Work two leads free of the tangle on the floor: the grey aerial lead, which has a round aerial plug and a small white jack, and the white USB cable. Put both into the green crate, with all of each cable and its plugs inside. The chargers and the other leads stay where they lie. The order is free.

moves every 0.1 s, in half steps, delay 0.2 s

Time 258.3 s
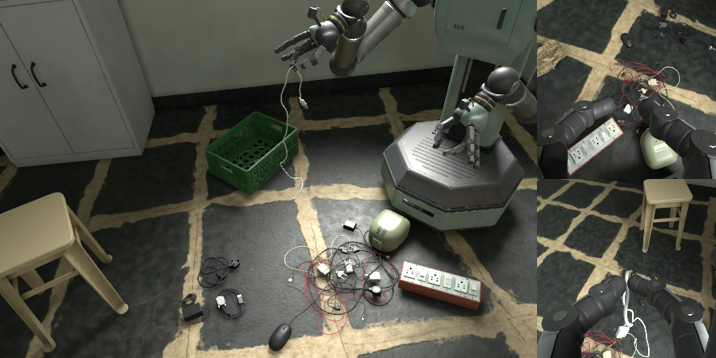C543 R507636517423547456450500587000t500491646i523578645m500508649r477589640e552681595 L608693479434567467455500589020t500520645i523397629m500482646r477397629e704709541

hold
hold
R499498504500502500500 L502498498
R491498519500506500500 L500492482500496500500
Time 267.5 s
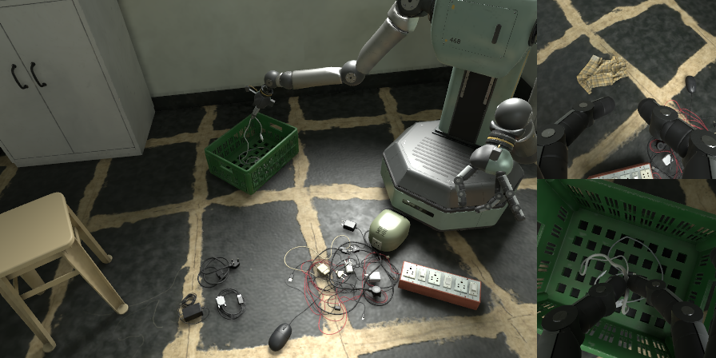C543 R455774658452587515530500595000t500491646i523578645m500508649r477589640e566707618 L606688418454567441421500561020t500520645i523397629m500482646r477397629e681713493

R502538500e500540500 L502540500e500540498
R502538500e500540500 L502538500e498540498
R500538500e498540500 L502540500e498540500
R500536500e498540500 L502538500e498540498
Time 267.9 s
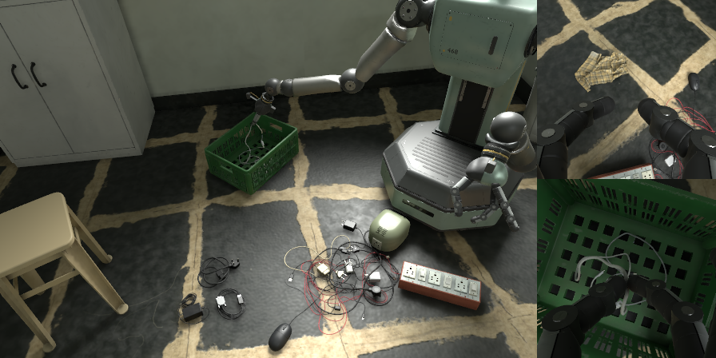C543 R455783658452587515530500595000t500491646i523578645m500508649r477589640e566715618 L606697418454567441421500561020t500520645i523397629m500482646r477397629e682722494

R500538500e500540502 L502540500e500540498
R502538500e500542500 L502540500e500540498
R502540500e500542500 L502542500e500542500
R500538500e498540500 L502540500e498540500
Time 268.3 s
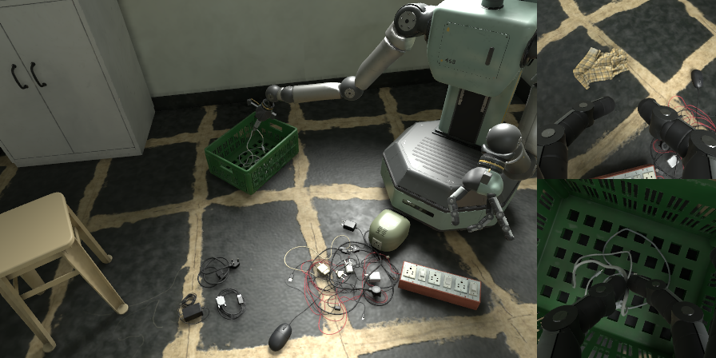C543 R455792658452587515530500595000t500491646i523578645m500508649r477589640e566724618 L606706418454567441421500561020t500520645i523397629m500482646r477397629e682731494

R500536500e500540500 L502538500e498540498
R500536500e500540500 L500538500e498540498
R502538498e500542500 L502538500e498540498
R502538500e500540500 L502540500e500540500
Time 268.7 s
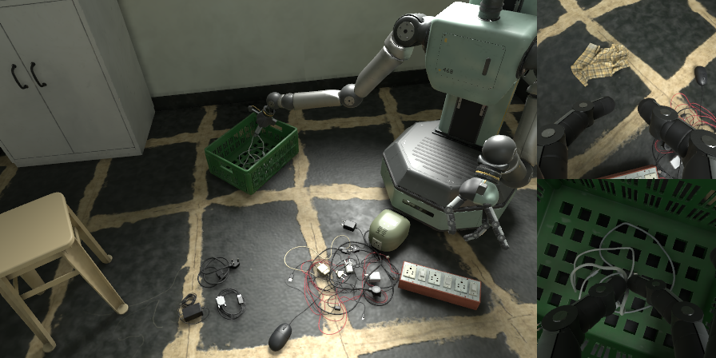C543 R455801658452587515530500595000t500491646i523578645m500508649r477589640e566733618 L606715418454567441421500561020t500520645i523397629m500482646r477397629e682740494

R500540500e498540502 L502542498e500542500
R500538500e498540502 L500540498e500542498
R500536500e500542500 L502538500e498540498
R502538500e500542500 L502540500e500542500
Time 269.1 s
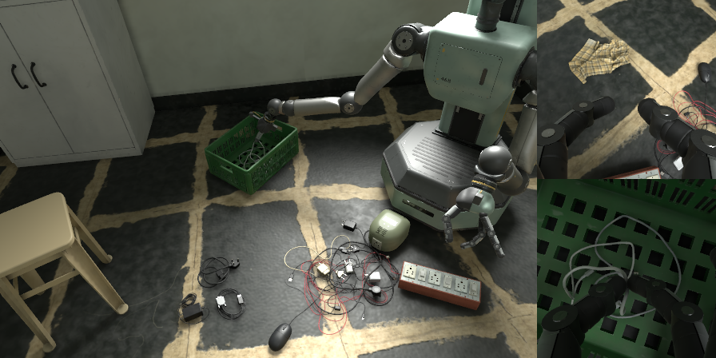C543 R455810658452587515530500595000t500491646i523578645m500508649r477589640e566742618 L606724418454567441421500561020t500520645i523397629m500482646r477397629e682749494

R502540500e500542500 L502542500e500542500
R500540500e498540500 L500542500e500542500
R500538500e498540500 L502538500e500540498
R500536500e500540500 L502538500e500540498
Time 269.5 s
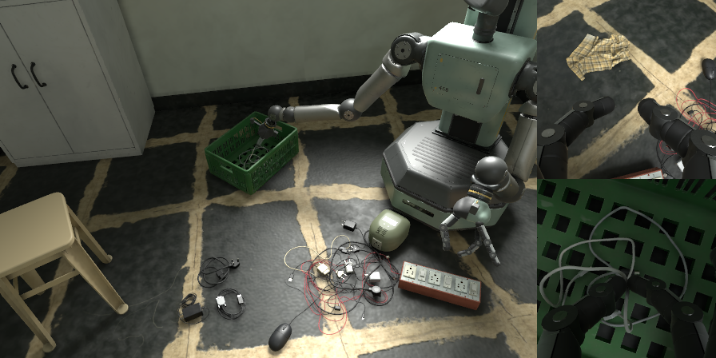C543 R455819658452587515530500595000t500491646i523578645m500508649r477589640e566751618 L606733418454567441421500561020t500520645i523397629m500482646r477397629e681758494

R500534500e500542500 L502536500e498540498
R500528500e502544500 L500530500e495538495
R500520498e502536500 L500522500e493530495
R502512498e500518500 L502512500e496516498
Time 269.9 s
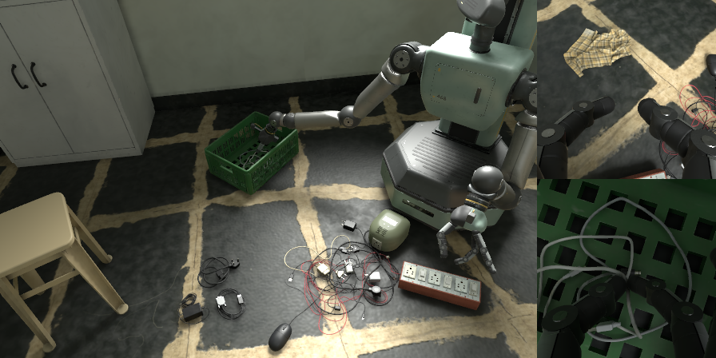C543 R455827658452587515530500595000t500491646i523578645m500508649r477589640e566760618 L606742418454567441421500561020t500520645i523397629m500482646r477397629e681767493

hold
R500498500
hold
L500500500
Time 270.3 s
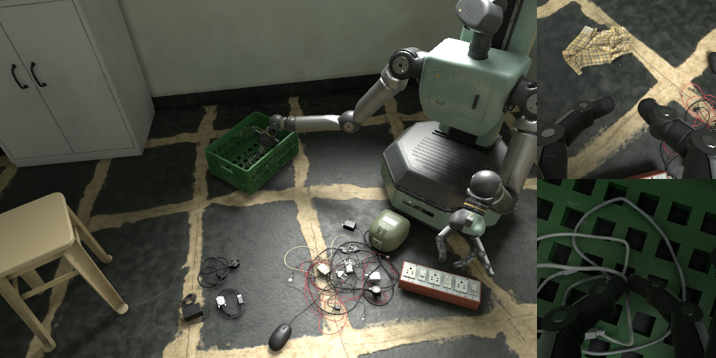C543 R455831657452587515530500595000t500491646i523578645m500508649r477589640e567765618 L606745418454567441421500561020t500520645i523397629m500482646r477397629e680771493

hold
hold
hold
hold
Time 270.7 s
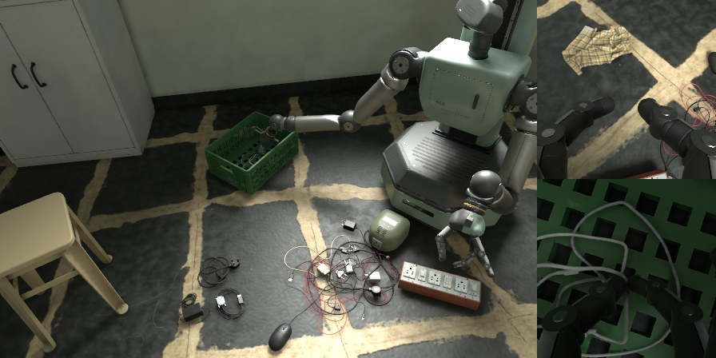C543 R455831657452587515530500595000t500491646i523578645m500508649r477589640e566765618 L606745418454567441421500561020t500520645i523397629m500482646r477397629e681771493

R498512504
R493526507
R493530509
R493526509
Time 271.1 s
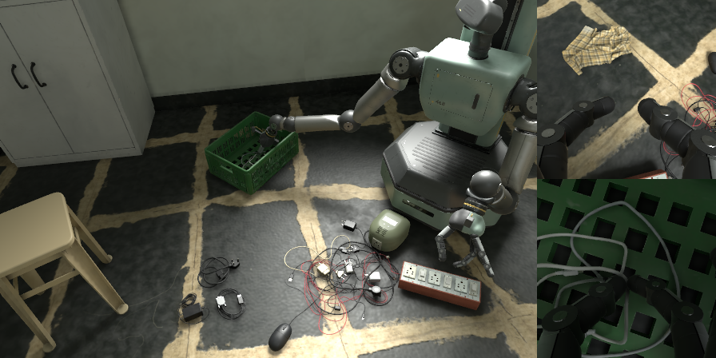C543 R455832658452587515530500595000t500491646i523578645m500508649r477589640e566765618 L606745418454567441421500561020t500520645i523397629m500482646r477397629e681771493

R498516504
hold
hold
hold
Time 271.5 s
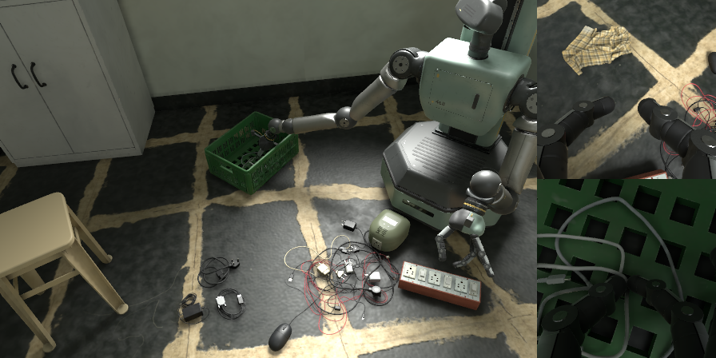C543 R453838659452587515530500595000t500491646i523578645m500508649r477589640e562762621 L606745418454567441421500561020t500520645i523397629m500482646r477397629e681771493

Rt500511495i500501499m500482492
Rt500504497i500509495m500492495r500504497
Rt500494498i500520488m500504497r500508494
Rt500489499i500518489m500510498
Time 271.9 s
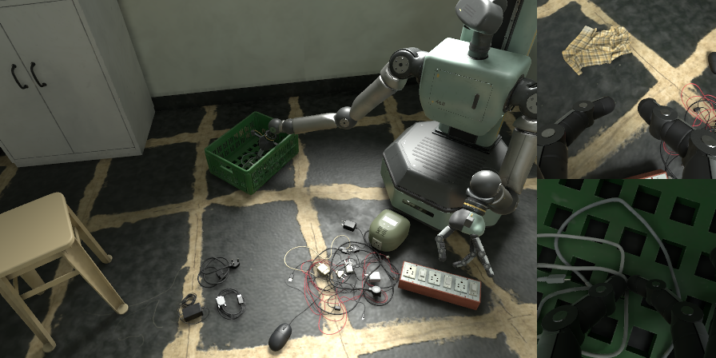C543 R453838659452587515530500595000t500491646i523578645m500508649r477589640e562762620 L606745418454567441421500561020t500520645i523397629m500482646r477397629e681771493

Rt500488499i500513491m500511499
Rt500490500i500509493r500504497
Rt500493500m500504500r500504497
Rt500497500m500501500r500504497
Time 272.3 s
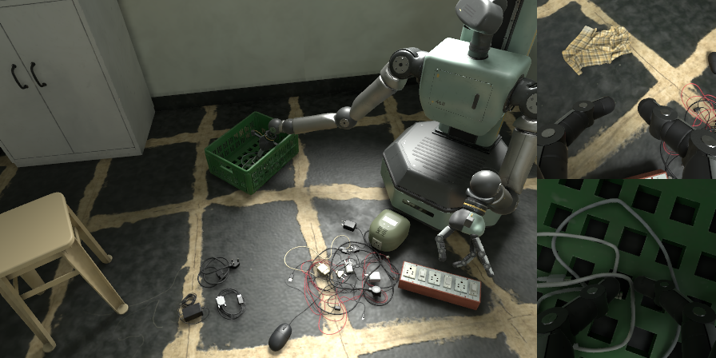C543 R453838659452587515530500595015t500483645i523597634m500516646r477595636e562762620 L606745418454567441421500561020t500520645i523397629m500482646r477397629e681771493

Rt500498500r500506495
Rt500504499i500499501m500495499r500504496
Rt500507498i500496503m500490497r500499500
Rt500509498i500493506m500488496r500494505
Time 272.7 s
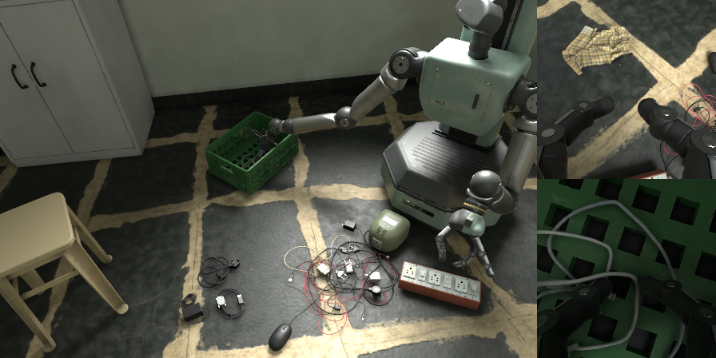C543 R453838659452587515530500595024t500478645i523603629m500520646r477599632e562762620 L606745418454567441421500561020t500520645i523397629m500482646r477397629e681771493

Ri500494505m500492497r500494505
Rt500503500i500494505m500498500r500495503
Ri500494505
Rt500500501i500496503m500502502r500499500
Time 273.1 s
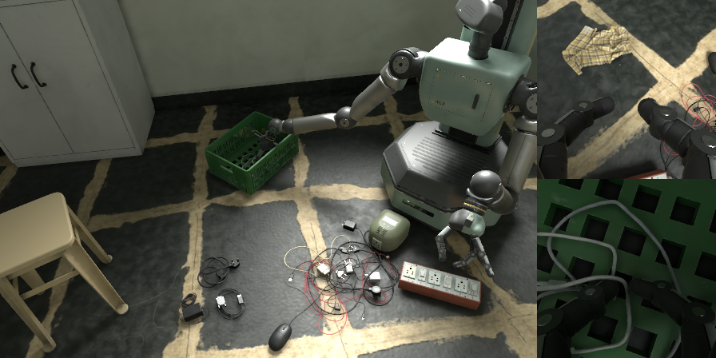C543 R453838659452587515530500595007t500485643i523597634m500509643r477594636e562762620 L606745418454567441421500561020t500520645i523397629m500482646r477397629e681771493

Rt500499501i500500499m500502502r500498501
Ri500503498m500502502r500499500
Ri500502498m500502501r500502499
Ri500501499r500505497
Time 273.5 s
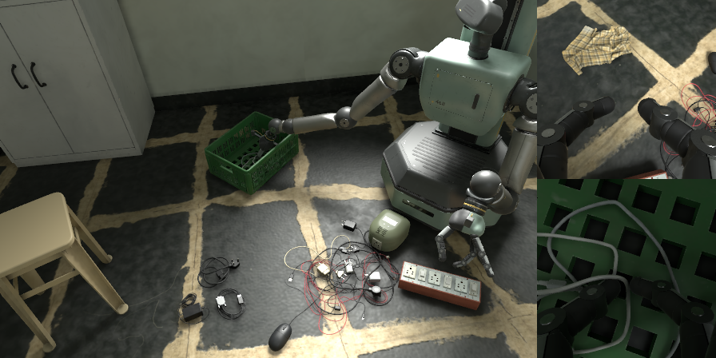C543 R453838659452587515530500595008t500485644i523592638m500511645r477590638e562762620 L606745418454567441421500561020t500520645i523397629m500482646r477397629e681771493

Ri500503497r500506496
R500494500i500507494r500505496
R508478497i500509493m500501500r500504497
R517460494r500504497
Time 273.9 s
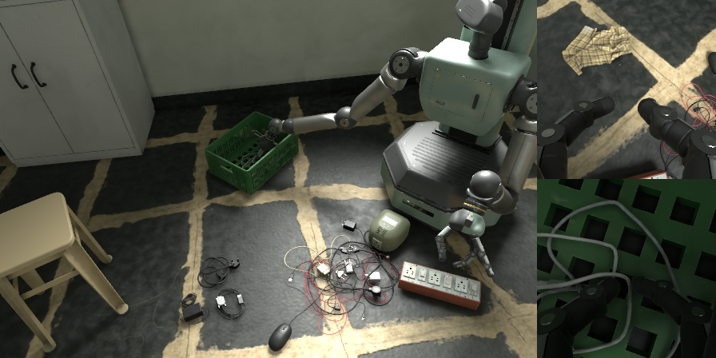C543 R453838659452587515530500595010t500485644i523591638m500513646r477594636e562762620 L606745418454567441421500561020t500520645i523397629m500482646r477397629e681771493

R519446494t500497501i500506495m500503501r500506495
R513436496502498502500t500495501i500504496m500506501
R505420495501496504500t500495501i500503497
R501408496501496506500i500504496
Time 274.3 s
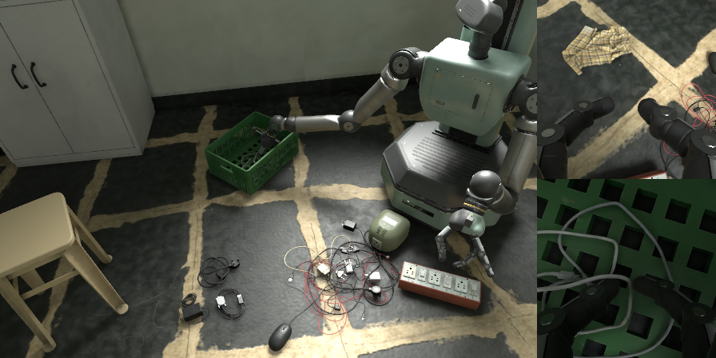C543 R456831658452587515530500595012t500484644i523599632m500514646r477599632e567766618 L606745418454567441421500561020t500520645i523397629m500482646r477397629e681771493

R499402496501498506500i500503498
R497400496501498504500
R497404496501496504500i500504497
R496408498501496506500
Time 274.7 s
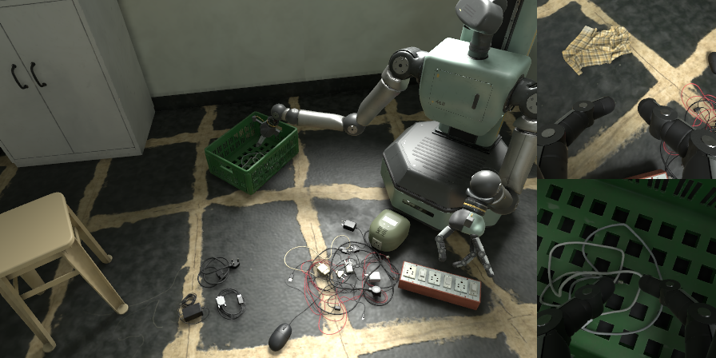C543 R457812657448584515528500596021t500480645i523599632m500519647r477602629e571768616 L606745418454567441421500561020t500520645i523397629m500482646r477397629e681771493

R498426498
R498448498502498502500
R500472500
R500490500500500502500
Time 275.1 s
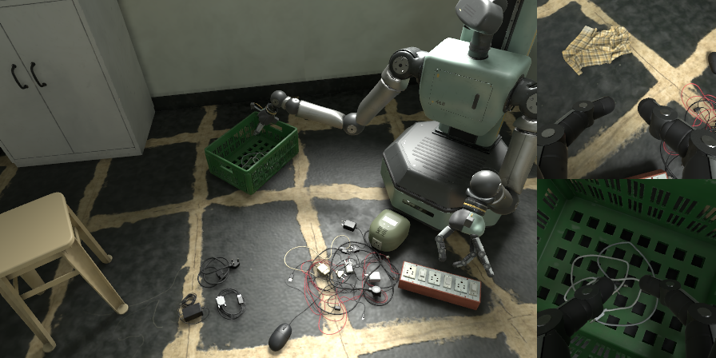C543 R456793656445582515526500597022t500480645i523602630m500519647r477602629e569767616 L606745418454567441421500561020t500520645i523397629m500482646r477397629e681771493

hold
hold
hold
hold
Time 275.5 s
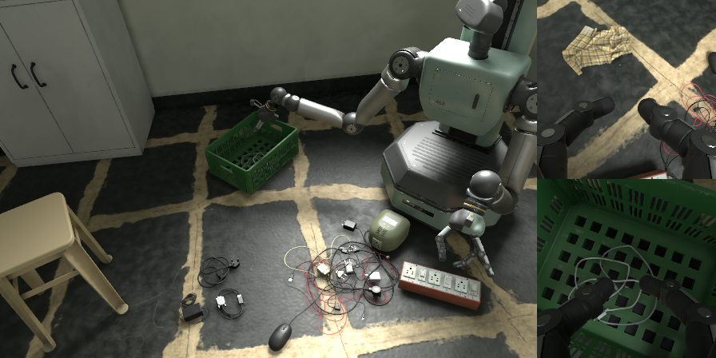C543 R456790656445582515525500597022t500480645i523601630m500519647r477602629e569767616 L606745418454567441421500561020t500520645i523397629m500482646r477397629e681771493

Re492498487
Re487494478
R500496498e485492476
Re485490478
R506496483500498500500t500496500m500503500
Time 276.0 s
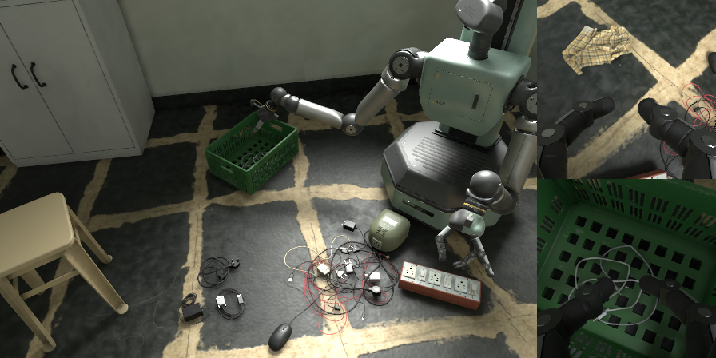C543 R456790656444582515525500597022t500480645i523601630m500519647r477602629e568767614 L606745418454567441421500561020t500520645i523397629m500482646r477397629e681771493

R515492460500496500500t500493500m500507500
R525490435500492500500t500490500m500510500
R531486413500490500500t500489500m500511500
R537486400500490500500t500488500m500511500
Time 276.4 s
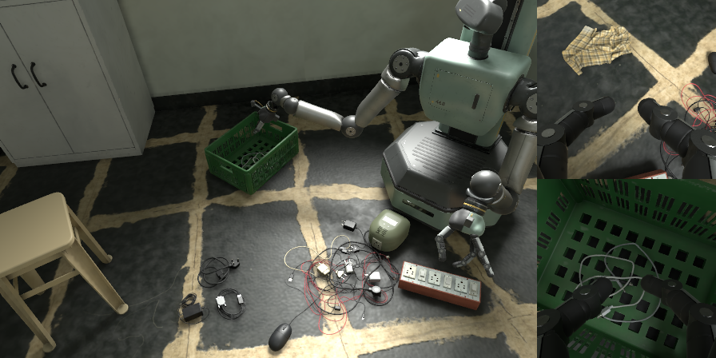C543 R457790652444582514524500597027t500477645i523601630m500522647r477602629e568767609 L606745418454567441421500561020t500520645i523397629m500482646r477397629e681771493

R538486396500488500500t500489500m500510500
R535486398500488502500
R537486398500488502500
R539490398500488500500
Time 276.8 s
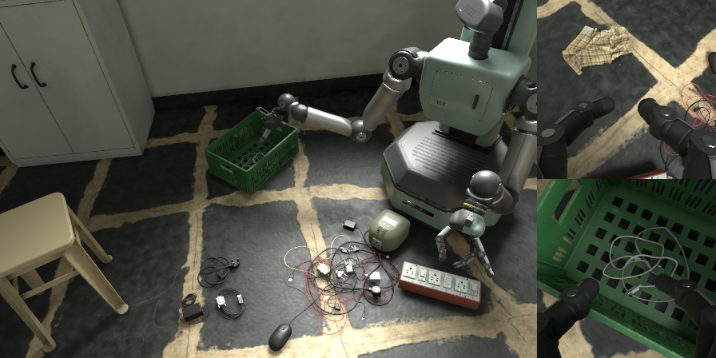C543 R465787632443582510516500599052t500465645i523601630m500535647r477602629e577772608 L606745418454567441421500561020t500520645i523397629m500482646r477397629e681771493

R539492398500488500500
R541494400500488500500
R545496399500488500500
R545500401500492500500
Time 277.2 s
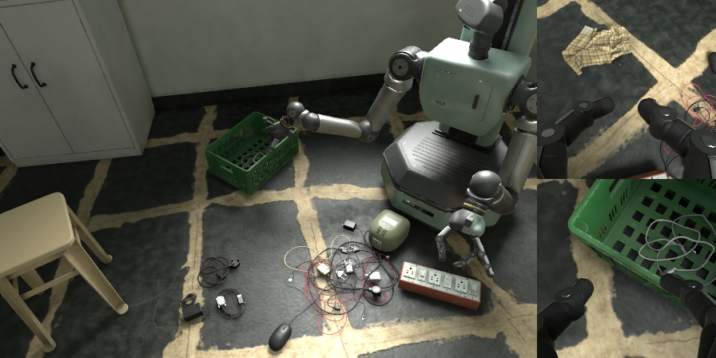C543 R473785609442581505507499600060t500461645i523601630m500538647r477602629e585776612 L606745418454567441421500561020t500520645i523397629m500482646r477397629e681771493

R547502401500494500500
R549506401500496498500
R551508404500496498500
R551512406502496498500
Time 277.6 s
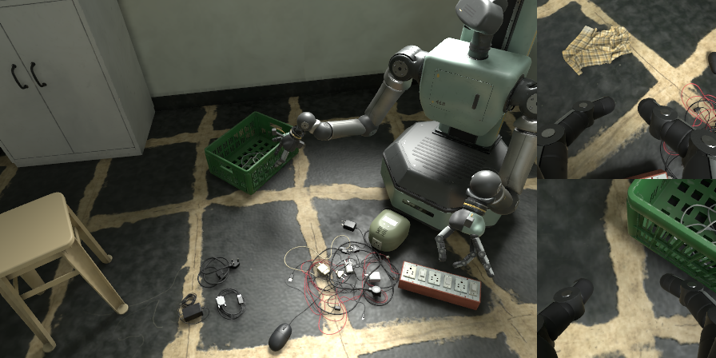C543 R483786587441581502501499600060t500460645i523601630m500538647r477602629e585774623 L606745418454567441421500561020t500520645i523397629m500482646r477397629e681771493

R555514402502496498500
R555516404
R555516406501498496500
R555516406501496496500
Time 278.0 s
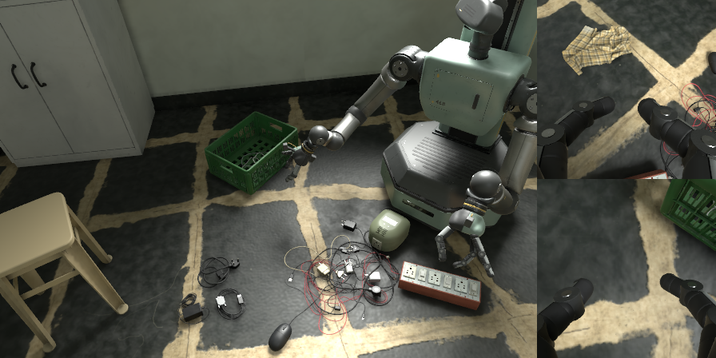C543 R494790566442582502499496600060t500460645i523601630m500538647r477602629e573766631 L606745418454567441421500561020t500520645i523397629m500482646r477397629e681771493

R557516404500496498500
R557518404502496498500
R557518404
R559518403501496496500
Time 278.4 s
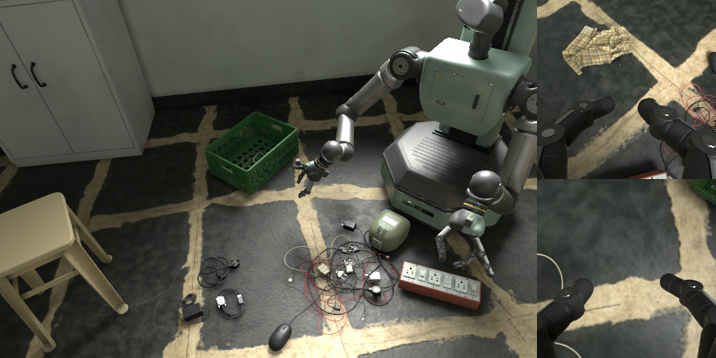C543 R507794546444583502497495600060t500460645i523601630m500538647r477602629e562761625 L606745418454567441421500561020t500520645i523397629m500482646r477397629e681771493

R559518405501496496500
R557518404502496498500
R559520405502496498500
R558520409
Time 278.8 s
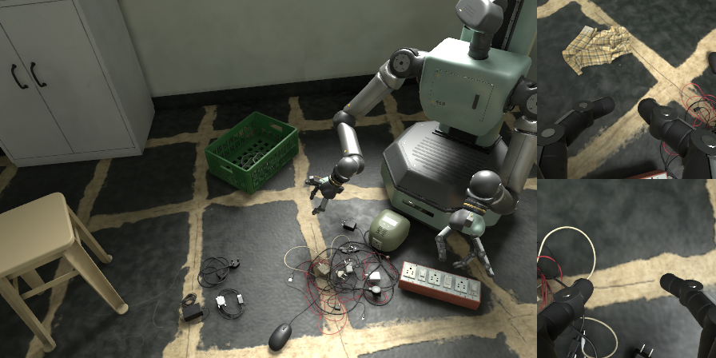C543 R519799526445584503495494600060t500460645i523601630m500538647r477602629e558760609 L606745418454567441421500561020t500520645i523397629m500482646r477397629e681771493

R558520409501498496500
R556524406501496496500
R556530410502496498500
R552538422502498496500
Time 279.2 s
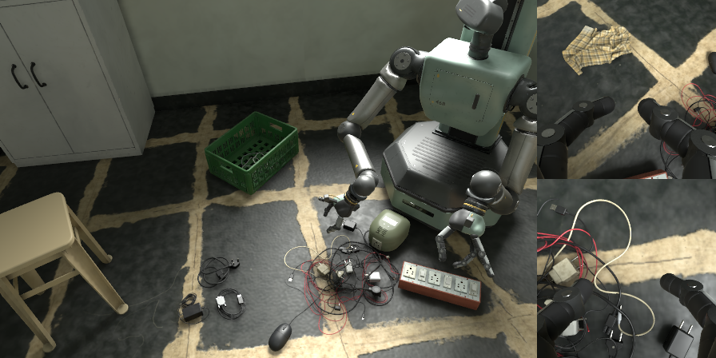C543 R531804505446584503493492599060t500460645i523601630m500538647r477602629e562760589 L606745418454567441421500561020t500520645i523397629m500482646r477397629e681771493

R547546435501500494500
R541560449499502494500
R535568462499502494500
R530566474499502494500
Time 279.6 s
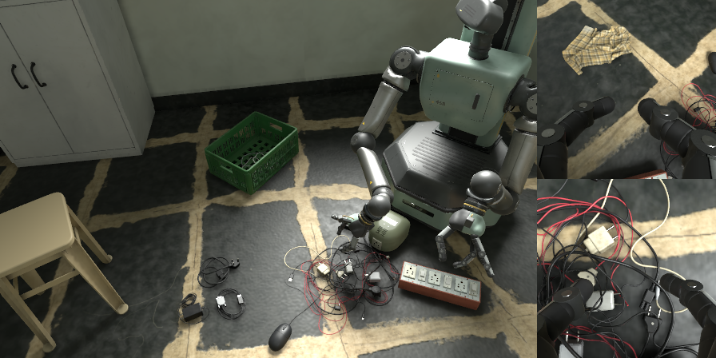C543 R543813488449586504492490599060t500460645i523601630m500538647r477602629e574761572 L606745418454567441421500561020t500520645i523397629m500482646r477397629e681771493

R521556480501502494500
R513534490
R506512497498500498500
hold
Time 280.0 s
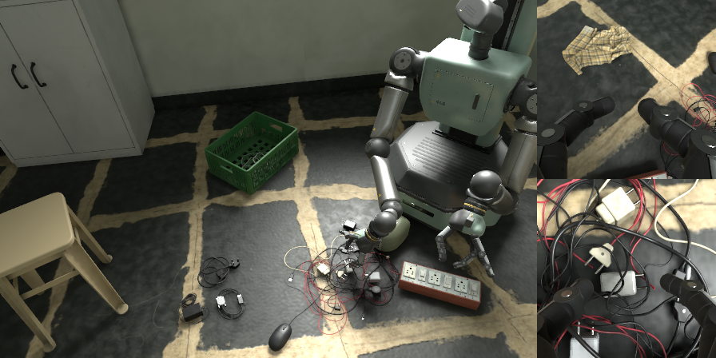C543 R549827481453588506493490599060t500460645i523601630m500538647r477602629e587763563 L606745418454567441421500561020t500520645i523397629m500482646r477397629e681771493

hold
hold
hold
hold
R498498500
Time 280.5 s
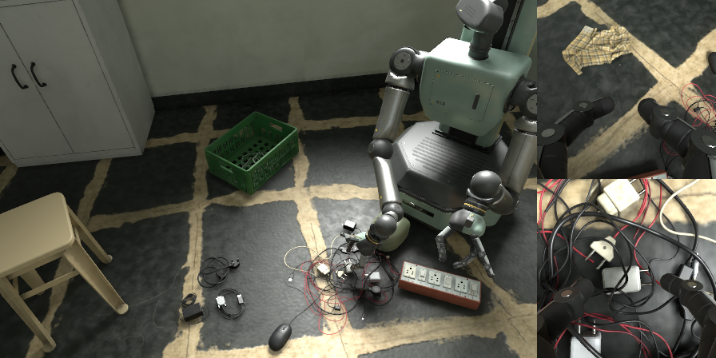C543 R550829481454589505493490599060t500460645i523601630m500538647r477602629e588763563 L606745418454567441421500561020t500520645i523397629m500482646r477397629e681771493

hold
hold
R500518502502502496500
R498536502505502491500
R500542502504502488500
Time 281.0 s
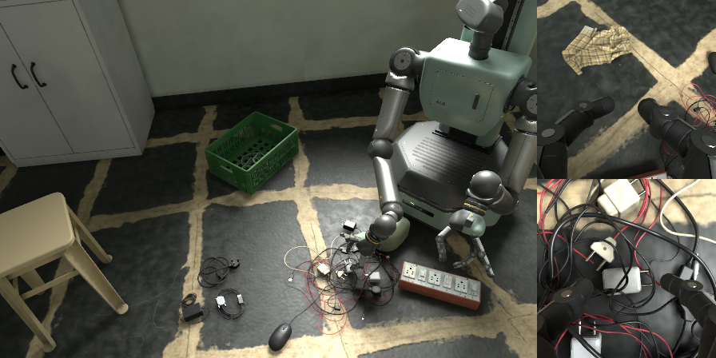C543 R549829481454589506493490599060t500460645i523601630m500538647r477602629e588763563 L606745418454567441421500561020t500520645i523397629m500482646r477397629e681771493

R500536500503502490500
R502530500
R502522500500500498500
R500520502
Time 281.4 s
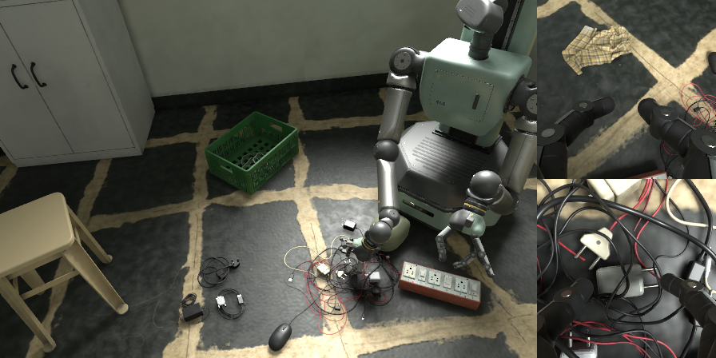C543 R549838481461592510494487599060t500460645i523601630m500538647r477602629e592762558 L606745418454567441421500561020t500520645i523397629m500482646r477397629e681771493

R500520502
R500512500
hold
Rm500500499
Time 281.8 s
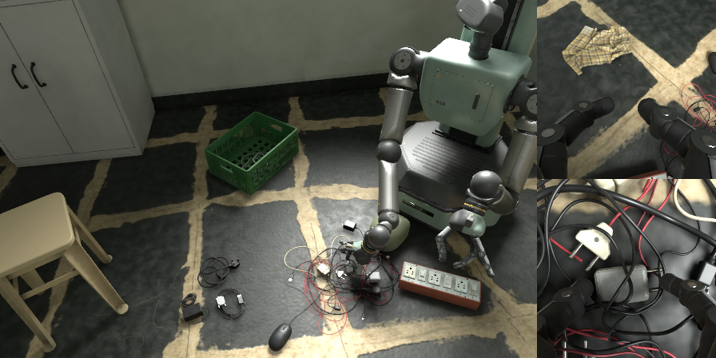C543 R549843481462592510494487599060t500460645i523601630m500538647r477602629e594761556 L606745418454567441421500561020t500520645i523397629m500482646r477397629e681771493

hold
Rt500502500m500498500
Rt500505500m500495500
hold
Rt500505500m500495500
Rt500505500m500495500
Rt500505500m500495500
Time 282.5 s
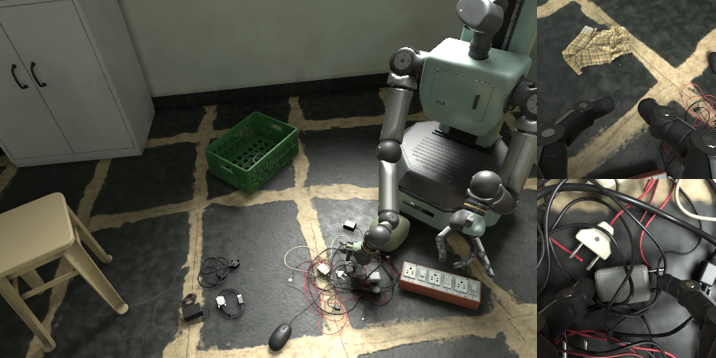C543 R549843481462592509494487599054t500463645i523601630m500535647r477602629e594760556 L606745418454567441421500561020t500520645i523397629m500482646r477397629e681771493

Rt500502500i500501499m500498500
Rt500505499i500499500m500493499r500497502
Rt500506499i500497503m500493499r500494505
Ri500496503m500493499r500494505
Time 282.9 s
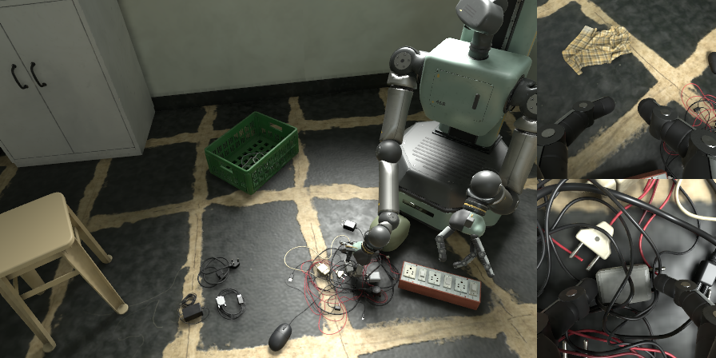C543 R549843481462592509494487599049t500465645i523601631m500532647r477602629e594760556 L606745418454567441421500561020t500520645i523397629m500482646r477397629e681771493

Rt500506499i500497502m500494499r500494505
Ri500497502r500494505
Ri500494504r500493505
Ri500494504
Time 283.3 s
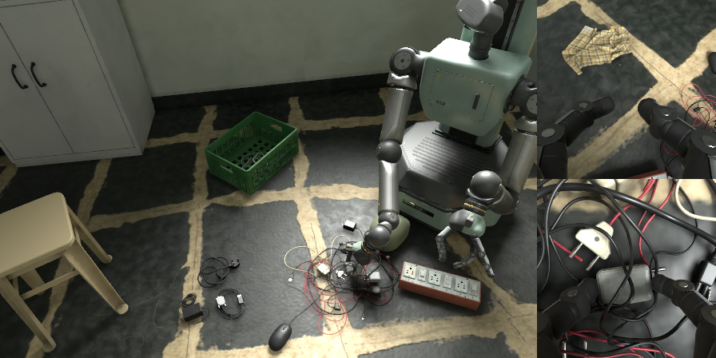C543 R549843481462592510494487599045t500467645i523596635m500530646r477595635e594760556 L606745418454567441421500561020t500520645i523397629m500482646r477397629e681771493

Ri500494504r500497502
Ri500495503r500497501
R500498502500498500500r500498501
R502498502500490500500r500497501
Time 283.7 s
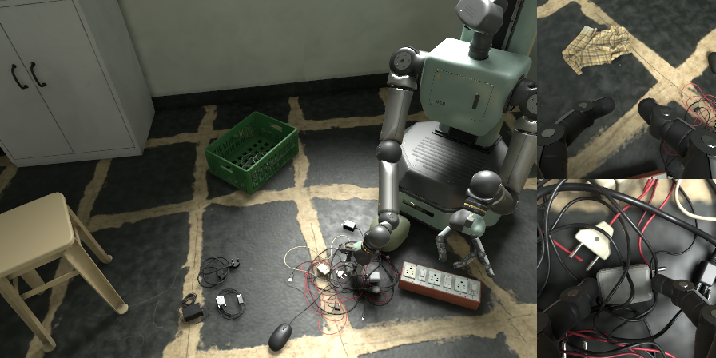C543 R549843481462592510494487599045t500467645i523589639m500530646r477590639e594760556 L606745418454567441421500561020t500520645i523397629m500482646r477397629e681771493

R502498502498482500500
R502496502498474500500e487524541
R499496504500468500500
R501496504500464500500
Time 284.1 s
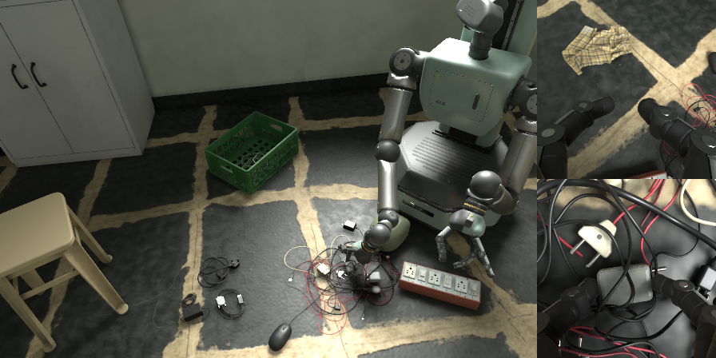C543 R550843481461592505485488598045t500467645i523587640m500530646r477586640e594763559 L606745418454567441421500561020t500520645i523397629m500482646r477397629e681771493

R501498504500464500500
R499498504500464500500
R501500504500466500500
R501500504498466500500
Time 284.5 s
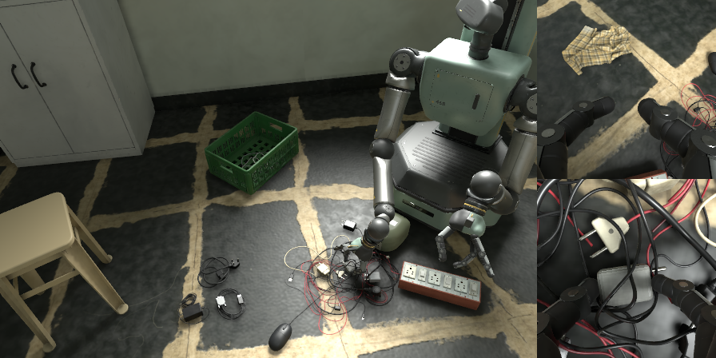C543 R550842482460592496460487591045t500467645i523587641m500530646r477586640e591767568 L606745418454567441421500561020t500520645i523397629m500482646r477397629e681771493

R499500504498468498500
R499500504500476498500
R502500502500484500500e490504517
R502500502500492500500
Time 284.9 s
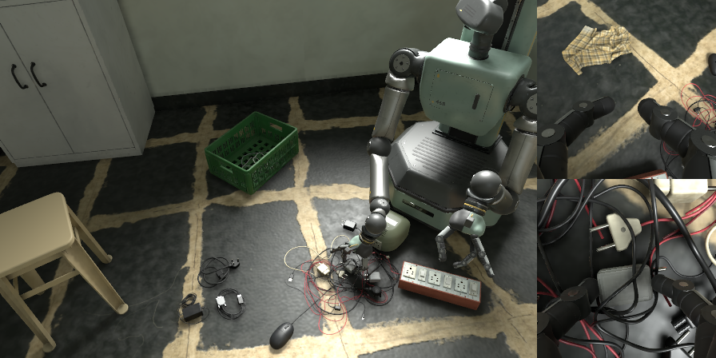C543 R550843482463592486439488579045t500467645i523587641m500530646r477586640e590771576 L606745418454567441421500561020t500520645i523397629m500482646r477397629e681771493

hold
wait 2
Rt500505499m500493499
Rt500504499i500502499m500495499r500503499
Rt500499500i500509494m500501500r500510494
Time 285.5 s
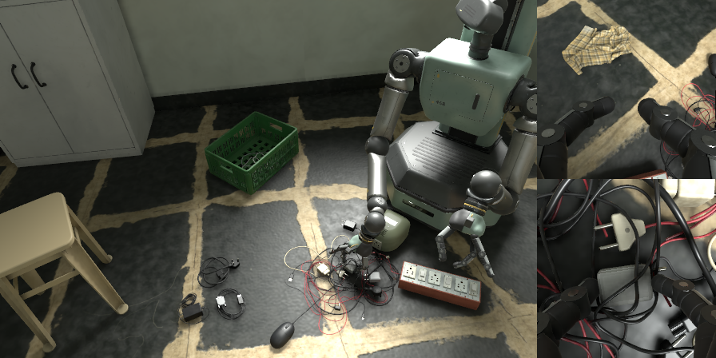C543 R550843483464592485436487576045t500467645i523587641m500530646r477586640e588771578 L606745418454567441421500561020t500520645i523397629m500482646r477397629e681771493

Rt500495500i500513491m500506500r500514491
Rt500494500i500513490m500507500r500512491
Rt500494500m500507500r500508494
Rt500495500m500506500
hold
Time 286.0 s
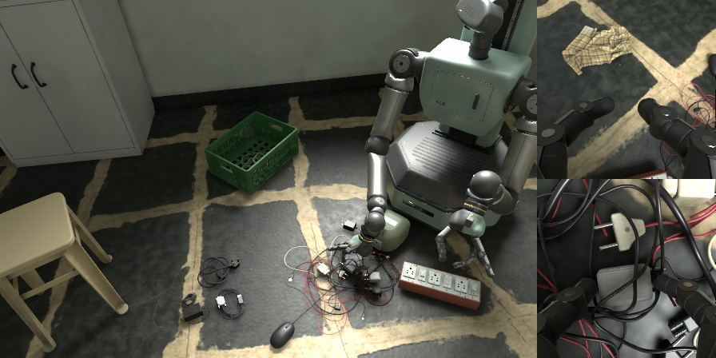C543 R550843483464592485436487576053t500463645i523600631m500534646r477600631e588771578 L606745418454567441421500561020t500520645i523397629m500482646r477397629e681771493

Rt500497500m500501500
Rm500499500
Rm500500501
Rt500503500i500499501m500495500r500501499
Rt500505499i500494505m500493499r500498502
Rr500496504
Rt500505500i500494505r500495504
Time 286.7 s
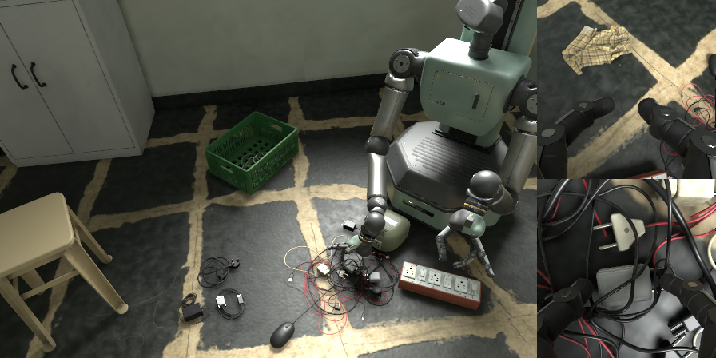C543 R550843483464592485436488576059t500461645i523602629m500537647r477601631e588771578 L606745418454567441421500561020t500520645i523397629m500482646r477397629e681771493

Ri500494505m500498500r500497502
R500490500i500496503
R500474500i500499501r500499500
R498462500i500502498m500499500r500501500
